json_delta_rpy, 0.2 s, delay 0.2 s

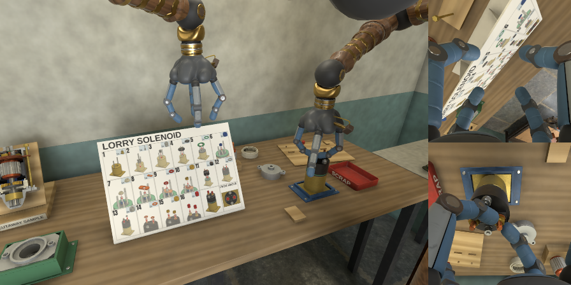R 406 -8 149, 0 0 -100, 71 71 0, 12, tips 0 -15 163, 146 0 158, 0 16 164, -146 0 158. L 504 384 319, 0 0 -100, -17 -99 0, 83, tips 0 51 179, 52 0 179, 0 -51 178, -52 0 179. Base. Camera -191 553 569, 86 -28 -43, -32 -95 -3

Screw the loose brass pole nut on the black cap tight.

{"right": {"position": {"x": 0.1, "y": 0.2, "z": 0.3}, "rotation": {"roll": -0.1, "pitch": 0.1, "yaw": -21.8}, "grip": 0.00, "thumb": {"thumb_x": 0.0, "thumb_y": 1.4, "thumb_z": -0.9}, "index": {"index_x": -4.7, "index_y": 0.0, "index_z": 3.7}, "middle": {"middle_x": 0.0, "middle_y": -1.7, "middle_z": -1.6}, "ring": {"ring_x": 4.2, "ring_y": 0.0, "ring_z": 3.2}}}
